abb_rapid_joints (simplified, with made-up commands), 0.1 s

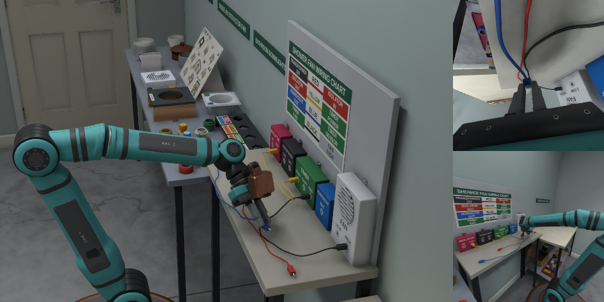R joints -6 -25 129 -49 63 85, 475 -111 59, 36 -65 -67, 87 49 0, 14. Camera 137 -1502 1019, 14 88 -46, 99 -16 0
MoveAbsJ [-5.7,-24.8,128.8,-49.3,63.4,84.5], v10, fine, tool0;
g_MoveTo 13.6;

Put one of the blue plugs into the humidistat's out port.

MoveAbsJ [-3.6,-25.5,128.2,-46.8,53.6,72.6], v150, fine, tool0;
g_MoveTo 0.0;
